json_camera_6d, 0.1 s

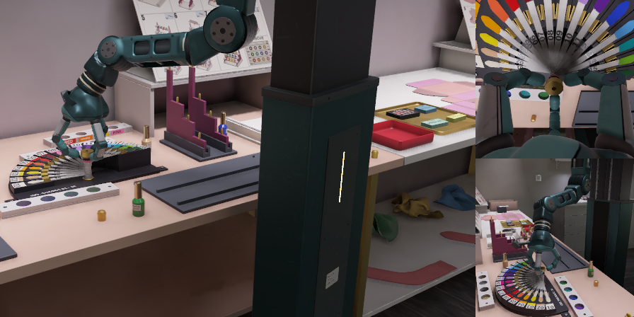R -332 -2 1486, -3 94 34, 98 -3 17, 35, tips 0 -26 136, 22 13 136, -22 13 136. Base. Camera 564, 4 -94 -33
{"arm": {"position": [-0.332, -0.002, 1.486], "rotation": [-0.171, -0.338, 0.926, 0.985, -0.033, 0.170], "gripper": 0.035, "thumb": [0.000, -0.026, 0.136], "index": [0.022, 0.013, 0.136], "middle": [-0.022, 0.013, 0.136]}, "base": [0.000, 0.000, 0.000]}

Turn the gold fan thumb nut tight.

{"arm": {"position": [-0.333, -0.002, 1.487], "rotation": [-0.571, -0.288, 0.768, 0.820, -0.172, 0.546], "gripper": 0.035, "thumb": [0.000, -0.026, 0.136], "index": [0.021, 0.013, 0.135], "middle": [-0.023, 0.013, 0.137]}, "base": [0.000, 0.000, 0.000]}
